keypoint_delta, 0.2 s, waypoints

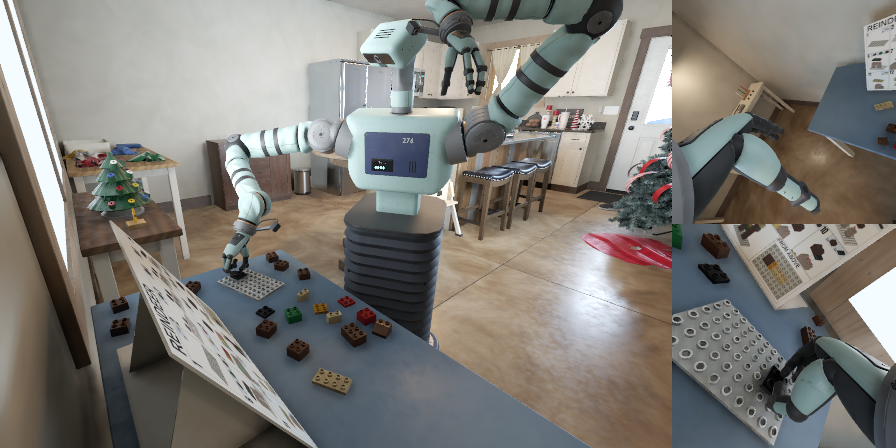R -273 436 782, 0 100 0, -55 0 -84, 3, tips 15 27 89, 15 49 90, 5 37 61. L 246 -36 695, 0 100 0, -25 0 97, 81, tips 13 10 103, 18 -89 104, 3 -90 105. Base. Camera 1194, 0 34 94, 100 0 0

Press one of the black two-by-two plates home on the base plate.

R500503499498501497503501505t501503499i500499499m500500500 L500500500 B500500500
